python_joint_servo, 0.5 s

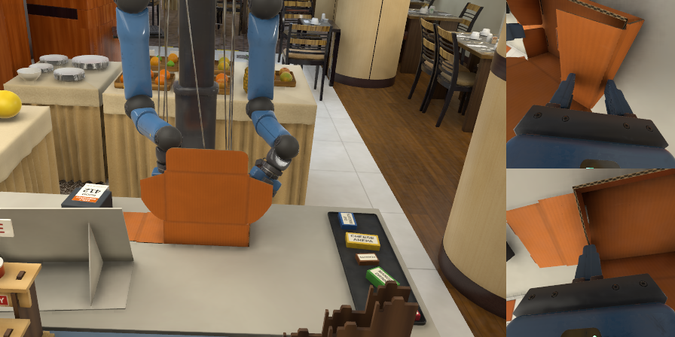R joints -19 2 97 -2 -96 25, 440 -99 859, 6 -1 -100, 11 99 0, 0. L joints 6 -1 96 34 -85 -8, 474 135 874, 22 -54 -81, 10 84 -53, 54. Torso joints 765. Base. Camera 1761 -69 1643, -89 15 -44, 14 99 6
right.servo_j([-0.327, 0.029, 1.702, -0.027, -1.674, 0.437])
right.gripper.move(0.000)
left.servo_j([0.111, -0.020, 1.677, 0.594, -1.484, -0.145])
left.gripper.move(0.054)
torso.move(0.765)
base.move(0.000, 0.000, 0.000)

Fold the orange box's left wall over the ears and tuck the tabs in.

right.servo_j([-0.323, 0.030, 1.668, -0.023, -1.656, 0.433])
left.servo_j([-0.006, -0.032, 1.723, 0.367, -1.442, -0.060])
torso.move(0.764)
